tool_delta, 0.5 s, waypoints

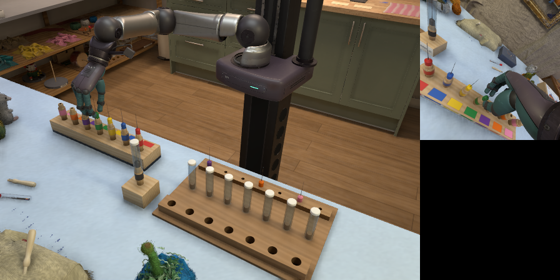R -337 537 892, 0 100 0, -50 0 -86, 17, tips 15 31 125, 24 63 126, 6 63 125, -10 41 63, -21 39 57. Base. Camera 666, 1 58 81, 100 -1 0

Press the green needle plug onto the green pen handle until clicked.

R501500500500500500486t500507500i500490500m500492500r500500502l500500502 B500500500
